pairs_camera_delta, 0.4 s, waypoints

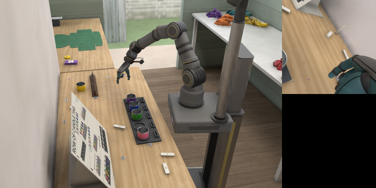R -110 -84 1757, 0 85 53, -81 31 -50, 46, tips 13 -1 105, 13 79 105, 5 37 62. Base. Camera 971, 1 -85 -53

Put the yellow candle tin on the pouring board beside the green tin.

position x=+0 y=+0 z=+1 grip=+1 thumb thumb_x=+0 thumb_y=+0 thumb_z=+0 index index_x=+0 index_y=+0 index_z=+0 middle middle_x=+0 middle_y=-1 middle_z=+1 | base forward=+22 left=-109 turn_left=+6.1
